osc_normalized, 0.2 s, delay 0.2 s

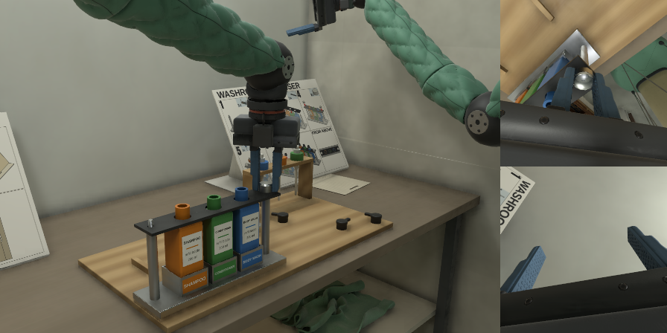R 937 -290 467, 60 76 -25, -18 44 88, 110. L 610 127 162, 0 1 -100, -83 -56 0, 24. Base. Camera 7 753 444, 69 -67 -28, -70 -72 0

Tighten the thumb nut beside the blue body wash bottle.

[0.000, 0.000, 0.000, 0.000, 0.000, 0.000, -1.00, 0.000, 0.000, 0.000, 0.000, 0.000, 0.000, 0.36, 0.000, 0.000, 0.000]
